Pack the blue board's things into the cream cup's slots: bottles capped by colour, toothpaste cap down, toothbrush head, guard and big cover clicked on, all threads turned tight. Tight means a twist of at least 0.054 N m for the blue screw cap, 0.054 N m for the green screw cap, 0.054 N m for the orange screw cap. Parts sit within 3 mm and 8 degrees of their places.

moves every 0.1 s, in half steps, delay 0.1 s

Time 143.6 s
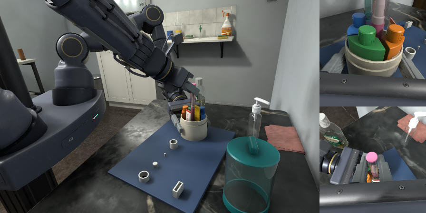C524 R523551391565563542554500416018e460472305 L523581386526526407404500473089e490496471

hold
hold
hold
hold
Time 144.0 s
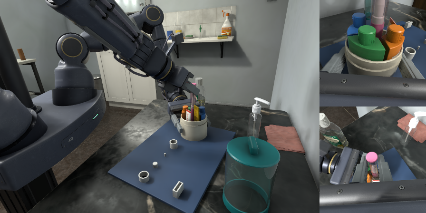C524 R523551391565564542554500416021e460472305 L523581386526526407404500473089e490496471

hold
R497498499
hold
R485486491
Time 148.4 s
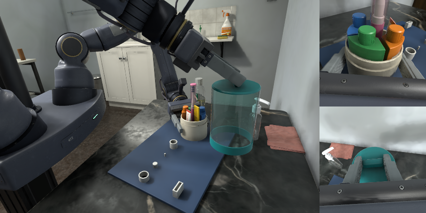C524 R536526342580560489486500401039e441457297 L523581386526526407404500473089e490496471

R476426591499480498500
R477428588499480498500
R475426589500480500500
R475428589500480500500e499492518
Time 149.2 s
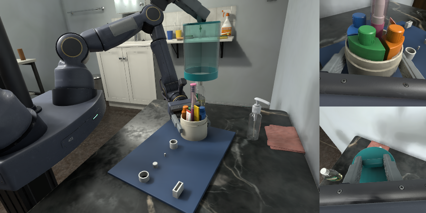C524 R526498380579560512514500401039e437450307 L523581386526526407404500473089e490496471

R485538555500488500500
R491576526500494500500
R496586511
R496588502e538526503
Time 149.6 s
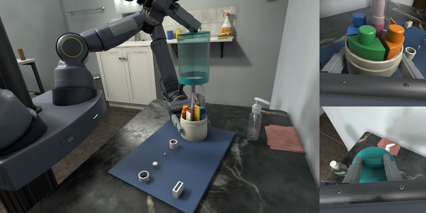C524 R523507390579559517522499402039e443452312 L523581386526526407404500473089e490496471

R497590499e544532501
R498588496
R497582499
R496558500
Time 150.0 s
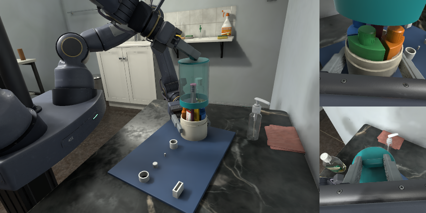C524 R524526390579559517522499402039e451457313 L523581386526526407404500473089e490496471

R496526500
R497504499
hold
hold
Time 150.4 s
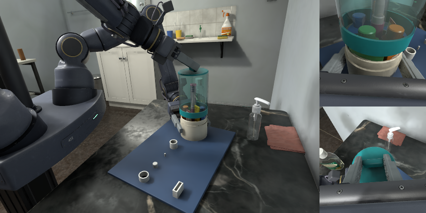C524 R523531390579559517522499402039e455461314 L523581386526526407404500473089e490496471

hold
hold
R499496498
hold
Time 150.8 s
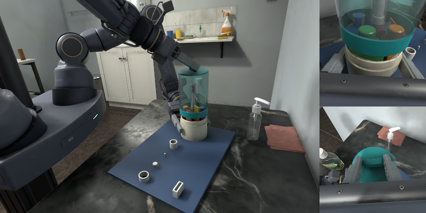C524 R523531390579559517522499402039e455461314 L523581386526526407404500473089e490496471

hold
hold
R497506499503500501500
R497516499
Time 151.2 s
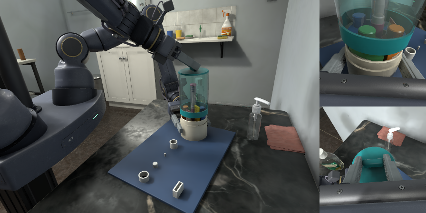C524 R524531390579559517522499402039e455461314 L523581386526526407404500473089e490496471

R497524499
R497524499
R497516499
hold
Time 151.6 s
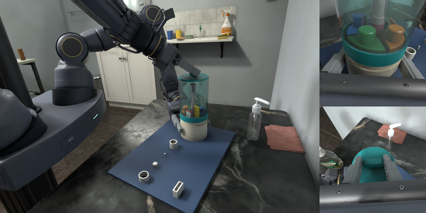C524 R524536390578560518522500402039e457463314 L523581386526526407404500473089e490496471

hold
hold
R497512499
R497526499
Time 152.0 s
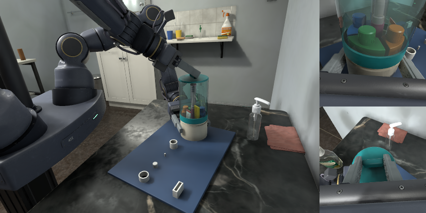C524 R524536390578560518522501402039e458463314 L523581386526526407404500473089e490496471

R497534499
R497538499
R497540499
hold
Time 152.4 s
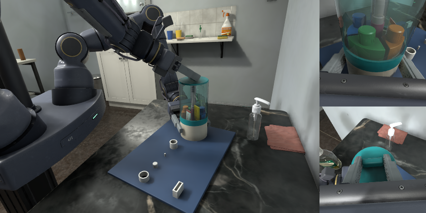C524 R524539390581556518522500402040e460466315 L523582386526526407404500473089e490496471

hold
R497520499
R497508499
R497500499
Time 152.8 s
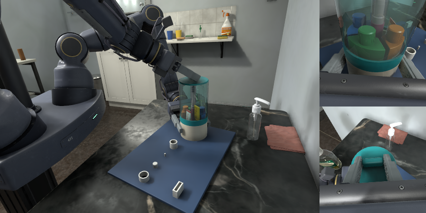C524 R524539390580557518522500402039e460466315 L523582386526526407404500473089e490496471

R497494499
hold
hold
hold
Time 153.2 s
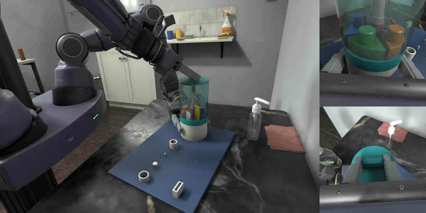C524 R524539390578559518522500402039e459465315 L523581386525526407404500474089e490496471

R496494500500500500519 L498498501500500500522
hold
L500500500
hold
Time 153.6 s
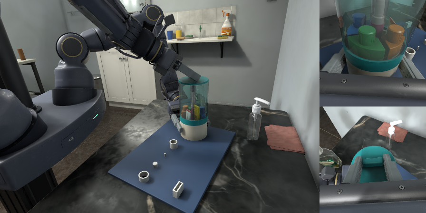C524 R524539390579559518522500402046e459465315 L523581387525526407404500474089e490496471

hold
hold
R482488495 L495486509
R454466489 L490462526
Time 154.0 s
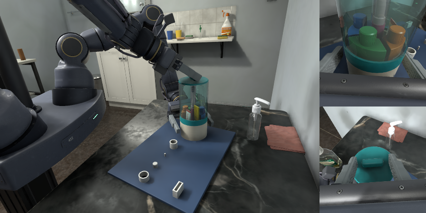C524 R523538390578559518522500402058e459464315 L523581386525526407404499474110e490496471

R429442483 L485440541
R417430479 L486432548
R420432480e417448475 L485434550
R427436484 L483432557
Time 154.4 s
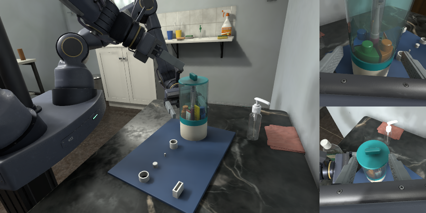C524 R509527387579559518522500402058e447455311 L521570395526526407404500473110e484485474

R449456487 L481432563
R473476494 L480430570
L481438567
L482446558
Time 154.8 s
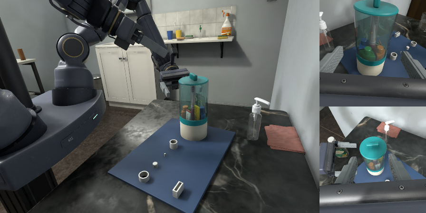C524 R500519385578559518522500402058e434448308 L517556409526526407404500473110e472471478

L486462539
L493480518
hold
hold
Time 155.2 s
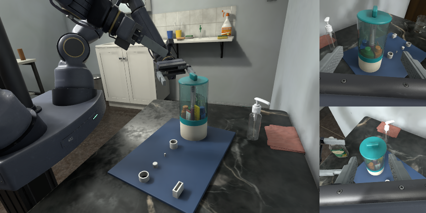C524 R501519385578559518522500402058e434448308 L515549416525526407404499474110e465464479

hold
hold
hold
hold
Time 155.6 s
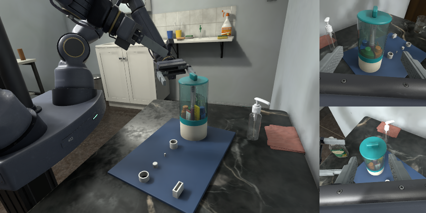C524 R501519385578559518522500402058e434448308 L515549416525526407404500474110e465464479

hold
hold
hold
hold
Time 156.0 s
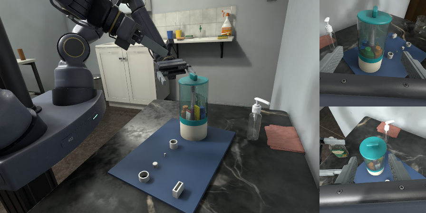C524 R501519385578559518522500402058e434448308 L515549416525526407404500474110e465464479

hold
hold
hold
hold
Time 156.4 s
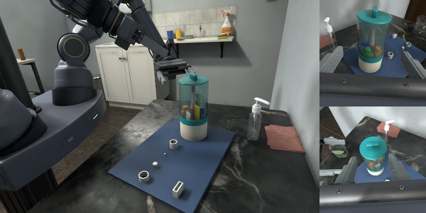C524 R501519385578559518522500402058e434448308 L515549416525526407404500474110e465464479

hold
hold
hold
hold
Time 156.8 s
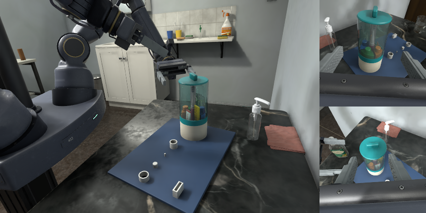C524 R501519385578559518522500402058e434448308 L515549416525526407404500474110e465464479

done
